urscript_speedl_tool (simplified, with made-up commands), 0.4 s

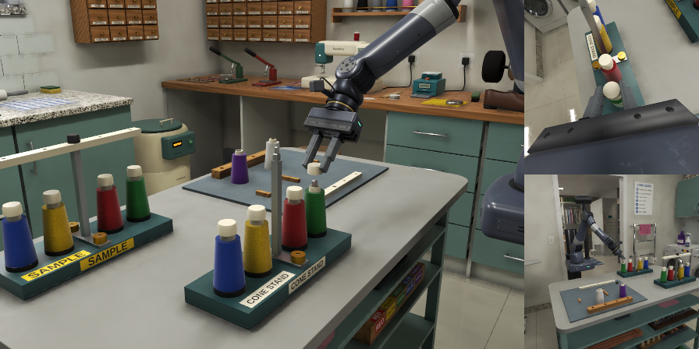R 108 287 962, -42 74 -53, -78 0 62, 30. Base. Camera 1274, 0 31 95, 100 1 0

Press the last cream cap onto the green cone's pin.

speedl(in_tool([-0.016, 0.000, 0.016, 0.00, 0.00, 0.00]), a=5)
rq_move(255)
set_base([0.000, 0.000, 0.000])
